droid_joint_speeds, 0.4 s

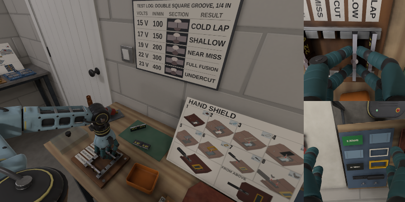R joints 45 126 -24 129 -54 93 109, 275 -385 1116, 0 0 -100, 0 100 0, 112, tips 19 -66 131, 19 66 131, -19 66 131, -19 -66 131. L joints 69 105 -91 117 -94 69 17, 313 473 860, 0 -1 -100, 100 8 0, 1, tips 18 9 130, 19 -8 131, -19 -9 131, -19 9 131. Torso joints 688. Base. Head 40 33. Camera 119 58 1409, 64 54 -55, 64 -77 0

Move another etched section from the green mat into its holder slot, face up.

[0.00, 0.00, 0.00, 0.00, 0.00, 0.00, 0.00, 0.00, 0.000, 0.000, 0.000, 0.000, 0.000, 0.000, 0.000, 0.000, 0.000, 0.000, 0.000, 0.000, 0.01, 0.02, 0.04, 0.02, 0.02, 0.05, 0.00, 0.92, 0.000, 0.034, 0.010, 0.000, -0.049, 0.018, 0.000, -0.052, 0.021, 0.000, 0.054, 0.021, 0.000, 0.000, 0.000, 0.000, 0.00, 0.00]
